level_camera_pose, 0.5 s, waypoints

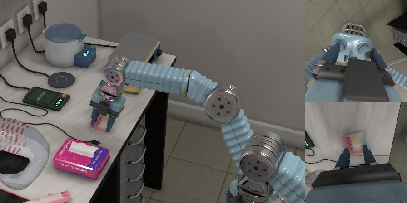R -122 1042 1233, -22 97 8, 92 24 -32, 42. L 225 860 674, 0 100 0, -43 0 90, 94. Camera 1812, 2 61 79, 100 -4 0
R470760558478597508592524468042 L556715419500600500457500590094

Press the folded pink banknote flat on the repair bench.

R469757558477597508592524468042
